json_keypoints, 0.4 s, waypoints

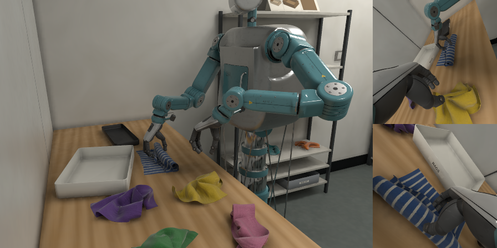R 462 -83 39, -34 0 -94, 94 1 -34, 47, tips 15 16 124, 21 78 125, 4 78 126. L 382 241 153, 0 0 -100, -67 74 0, 29, tips 15 -25 124, 21 -69 126, 4 -69 125. Base. Camera 800 1097 532, -36 -89 -29, -92 38 -2
{"right": {"points": [502.5, -83.4, 152.2, 430.6, -83.3, 50.5, 493.4, -82.8, 28.0], "thumb": [14.7, 15.8, 124.3], "index": [20.9, 77.5, 125.3], "middle": [4.0, 77.6, 125.6]}, "left": {"points": [381.3, 240.9, 272.6, 365.3, 259.6, 152.6, 398.1, 223.1, 152.5], "thumb": [14.6, -25.1, 124.2], "index": [20.9, -69.2, 125.8], "middle": [4.0, -69.1, 125.4]}, "base": [0.0, 0.0, 0.000]}

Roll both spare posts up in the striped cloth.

{"right": {"points": [495.8, -83.9, 160.2, 444.4, -83.4, 46.2, 514.4, -82.8, 36.6], "thumb": [14.8, 13.7, 124.3], "index": [20.9, 79.7, 125.3], "middle": [4.0, 80.7, 125.7]}, "left": {"points": [381.2, 240.9, 272.4, 365.2, 259.5, 152.4, 397.9, 223.1, 152.4], "thumb": [14.7, -25.2, 124.2], "index": [20.9, -68.4, 125.8], "middle": [4.1, -69.2, 125.3]}, "base": [-0.1, 0.1, 0.000]}
